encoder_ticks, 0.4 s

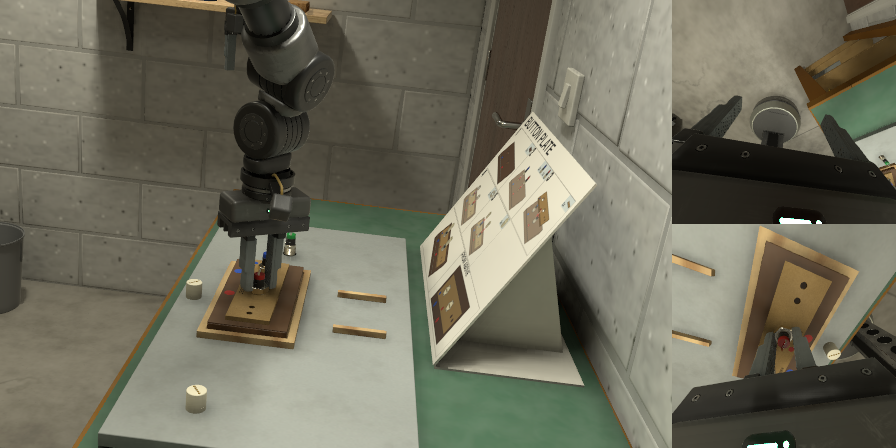R joints 54 82 -102 105 -43 -15 -152, 276 -549 61, 0 1 -100, -98 19 0, 23. L joints 63 -14 5 30 -73 -101 83, 651 54 220, 0 0 -100, 0 -100 0, 110. Torso joints 944. Base. Camera -313 -1330 498, 64 69 -34, 76 -64 11
2657,2979,885,3238,1554,1874,316,23,2766,1891,2108,2388,1213,894,2992,110,944,0,0,2048

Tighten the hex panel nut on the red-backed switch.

2639,2969,891,3219,1568,1880,438,13,2768,1892,2095,2384,1233,905,2980,110,944,0,0,2048
